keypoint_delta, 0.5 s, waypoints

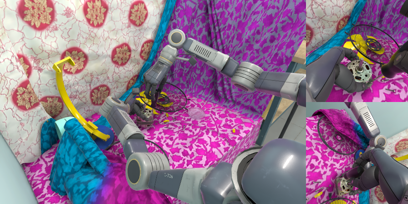R 1 488 714, -12 99 7, -65 -3 -76, 25, tips 15 25 124, 24 65 125, 6 65 125, -10 43 56, -22 42 51. L -53 614 753, 62 76 18, 27 0 -96, 68, tips 15 -6 125, 24 -89 125, 7 -89 126, -11 -43 56, -22 -42 51. Camera 675, -1 59 81, 100 2 0

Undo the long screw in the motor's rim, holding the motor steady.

R500500500514501516486500483t500491500i500513500m500512500r500497505l501498505 L501499499495500515503500487t504457491i498521498m500523495r501500501l501501501
